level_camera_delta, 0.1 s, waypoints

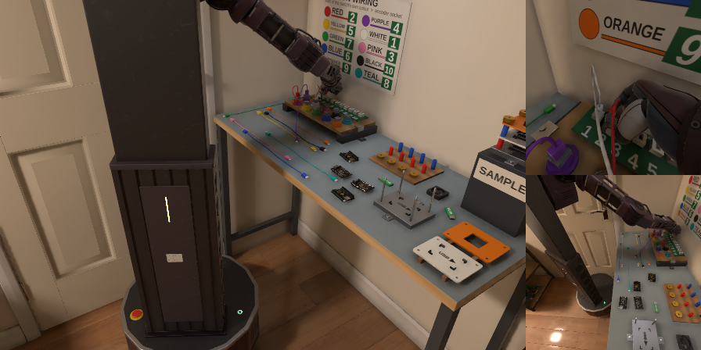R 257 574 1553, -29 85 44, 76 -8 65, 1, tips 17 30 90, 15 51 93, 6 37 53, -9 36 47, -18 35 42. Base. Camera 1446, 0 53 85, 100 -1 0

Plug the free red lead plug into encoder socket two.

R500500500500500500499t502524482i506474479m500500500r500499500l500500500 B500500500
